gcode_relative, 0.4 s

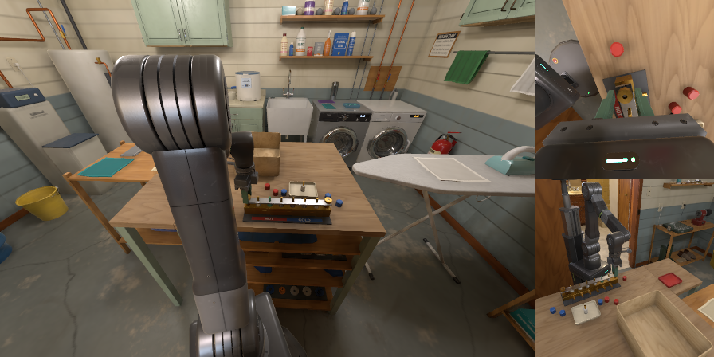R 436 -139 947, 0 0 -100, 86 -52 0, 35. Base. Camera -87 -31 1415, 76 -28 -58, -35 -94 0

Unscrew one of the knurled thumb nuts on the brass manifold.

G91 G1 X0.8 Y-0.2 Z-0.1 A0.0 B0.0 C-3.4 S0.2
